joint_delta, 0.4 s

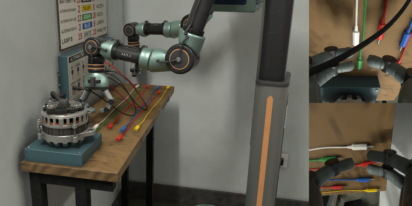R joints 34 6 54 4 -92 81, 566 -299 59, -9 -2 -100, 9 -100 1, 17, tips 0 -18 130, 12 17 131, -12 16 130. L joints 11 4 87 -4 -101 7, 465 297 61, -6 14 -99, -99 -15 4, 18, tips 0 18 130, 12 -17 131, -12 -17 131. Torso joints 819. Base. Camera -177 1424 501, 33 -89 -30, -94 -35 1

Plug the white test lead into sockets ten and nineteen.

R490495518481499326501t500501499i500500500m500499500 L500500500500500500501t500500500i500500500m500500500 B500500500
